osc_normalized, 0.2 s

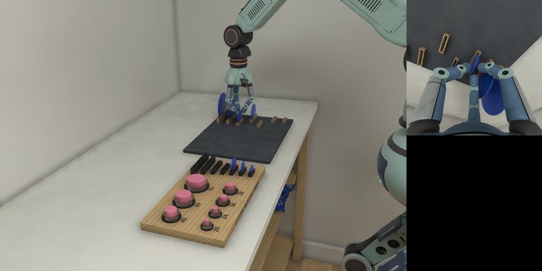R 519 -167 63, 0 0 -100, 100 0 0, 17, tips 0 -16 147, 14 8 147, -15 8 147. Base. Camera 122 1093 504, 36 -85 -38, -93 -38 -4

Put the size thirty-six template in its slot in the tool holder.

[-0.002, 0.002, -0.041, 0.000, 0.000, 0.000, 0.76, 0.000, 0.000, 0.000, 0.000, 0.000, 0.000, 0.000, 0.000, 0.000, 0.000, 0.000, 0.000]
